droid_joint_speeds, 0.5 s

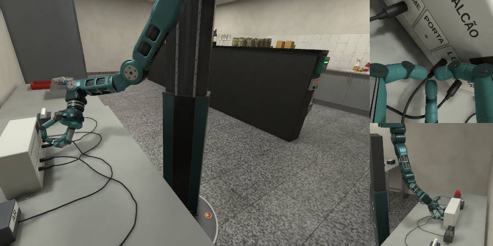R joints 82 24 55 44 -95 8, 292 -435 50, 56 -36 -74, -36 -92 18, 13, tips 0 -16 136, 12 7 136, -13 7 136. Torso joints 833. Base. Camera 750 168 421, -90 -18 -41, -21 98 5

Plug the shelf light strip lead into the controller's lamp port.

[0.03, -0.07, 0.15, 0.00, -0.07, 0.03, 0.87, 0.000, 0.000, 0.000, 0.004, 0.002, 0.000, 0.000, 0.000, 0.000, 0.000, 0.000, 0.000, 0.000]
